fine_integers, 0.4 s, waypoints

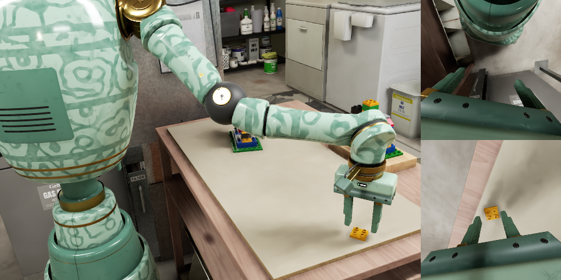R -204 -705 797, 1 -1 -100, 49 87 -1, 43. L 244 32 713, 0 0 -100, 0 100 0, 110. Base. Camera -903 -473 1321, 91 10 -41, 7 -99 -8
-20399,-70451,79705,7970,30303,-166,4324,24435,3249,71332,2,31411,25,11000,0,0,0

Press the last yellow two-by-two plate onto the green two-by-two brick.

-20280,-70347,77505,7977,30311,-169,4324,24450,3235,71325,2,31413,29,11000,-8,0,2
